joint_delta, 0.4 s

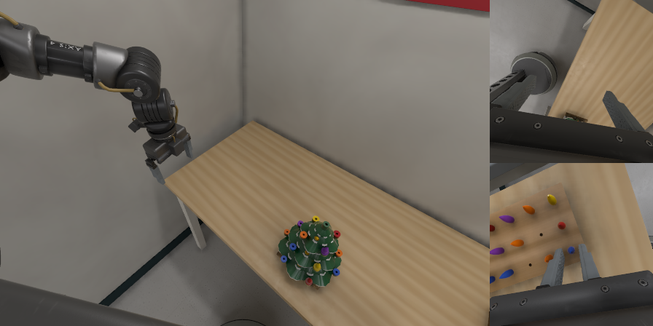R joints 53 78 -123 103 -41 -30 -117, 143 -600 49, -22 -26 -94, -77 64 0, 25. L joints 114 38 -126 110 -64 11 49, 500 300 338, 0 0 -100, 94 -34 0, 110. Torso joints 939. Base. Camera 127 15 814, 66 13 -74, 19 -98 0

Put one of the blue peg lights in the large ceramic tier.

R482480497475522507498484 B500500500
